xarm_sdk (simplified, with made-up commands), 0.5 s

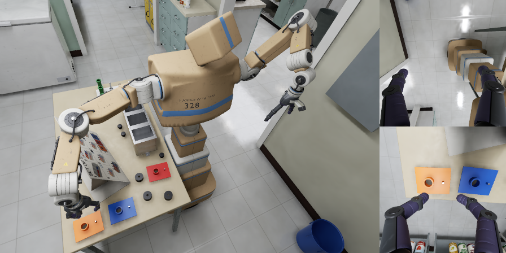R 320 -630 151, -1 1 -100, -4 100 1, 51, tips 0 -34 146, 0 34 147. L 287 330 393, 0 0 -100, 0 -100 0, 126, tips 0 75 146, 0 -74 147. Base. Camera 692 -414 1093, -54 32 -78, 40 91 10
right.set_servo_cartesian([320.1, -629.5, 150.9, 179.6, -0.5, -177.6])
right.set_gripper_position(346)
right.move_thumb(0.0, -34.2, 146.2)
right.move_index(0.0, 33.8, 146.7)
left.set_servo_cartesian([286.6, 329.8, 393.1, 180.0, 0.1, 0.1])
left.set_gripper_position(850)
left.move_thumb(0.0, 74.5, 146.0)
left.move_index(0.0, -74.1, 146.5)
base.move(0.0, 0.0, 0.0)

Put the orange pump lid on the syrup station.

right.set_servo_cartesian([310.5, -681.2, 120.4, 180.1, 0.0, -177.9])
right.set_gripper_position(349)
right.move_thumb(0.0, -34.4, 146.3)
right.move_index(0.0, 33.9, 147.0)
left.set_servo_cartesian([286.7, 329.9, 392.8, 179.9, 0.0, 0.1])
base.move(0.1, 0.0, 0.0)
